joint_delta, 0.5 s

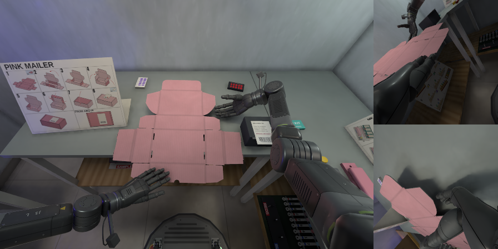R joints 53 12 4 37 61 -93 65, 603 -153 868, -10 99 3, 31 6 -95, 96, tips 15 -12 123, 21 105 124, 4 106 125, -13 106 122, -28 103 103. L joints 19 67 -80 124 -28 -17 68, 249 144 722, 18 -23 -96, -59 75 -30, 30, tips 55 -104 75, 27 -144 96, 5 -153 102, -18 -146 97, -40 -123 85. Torso joints 294. Base. Head 0 50. Camera 87 0 1377, 61 0 -79, 0 -100 0

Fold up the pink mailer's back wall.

R482457490541485524539500t500501500i500500500m501499500r500500500l500501499 L544513472526550484472499t500500501i500501501m499500501r500502502l500500500 B500500500 E499500
